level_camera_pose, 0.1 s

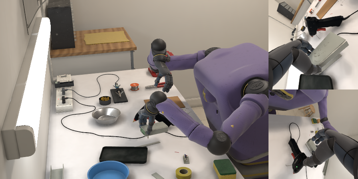R 101 684 1626, -34 92 -18, 50 1 -86, 66, tips 17 -1 106, 26 81 107, 7 81 107. L 19 801 1432, -17 98 -7, 39 0 -92, 45, tips 16 -10 106, 26 -70 106, 7 -70 106. Camera 883, -2 39 92, 100 4 0
R525671657466592482550501414066t500500500i500500500m500500500 L505700608483598493539500408045t500500500i500500500m500500500

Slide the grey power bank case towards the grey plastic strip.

L513701602484598491546500411030t504462489i500527491m500516497
